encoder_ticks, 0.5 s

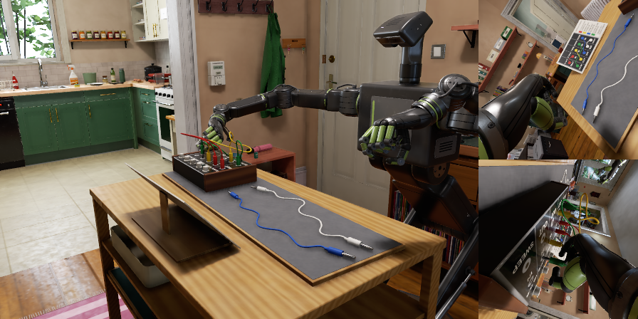R joints 93 78 -103 74 164 -49 -156, 571 -441 108, 88 9 -46, -9 100 3, 13, tips 18 27 106, 17 67 107, 6 43 72, -10 41 62, -22 40 56. L joints 105 81 -85 132 66 -58 27, 457 270 202, 43 9 -90, -81 47 -34, 13, tips 17 -27 106, 17 -67 108, 6 -43 75, -10 -40 66, -22 -39 59. Torso joints 335. Base. Camera 1128 833 450, -47 -84 -27, -87 50 -3
3108,2931,879,2893,3913,1489,277,13,18,27,106,17,67,107,6,43,72,-10,41,62,-22,40,56,3243,2970,1086,3549,2800,1391,2357,13,17,-27,106,17,-67,108,6,-43,75,-10,-40,66,-22,-39,59,335,0,0,2048

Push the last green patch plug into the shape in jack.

3081,2906,943,2863,3820,1449,389,13,18,27,106,17,67,108,6,43,75,-10,41,66,-22,40,58,3216,2971,1108,3551,2793,1391,2357,13,17,-27,106,18,-67,108,6,-43,75,-10,-40,66,-22,-39,60,338,0,0,2048
